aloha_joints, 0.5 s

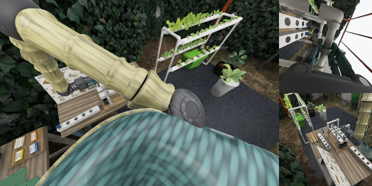R joints 116 -12 8 94 -56 -103 74, 656 -241 320, -37 -93 -1, -1 -1 100, 28. Torso joints 796. Base. Camera 92 -38 854, 34 -45 -83, -80 -60 1
[2.024, -0.210, 0.145, 1.638, -0.979, -1.801, 1.285, 0.25, 0.796, 0.000, 0.000, 0.000]

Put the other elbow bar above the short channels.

[1.946, -0.215, 0.134, 1.597, -0.976, -1.784, 1.311, 0.00, 0.796, 0.000, 0.000, 0.000]
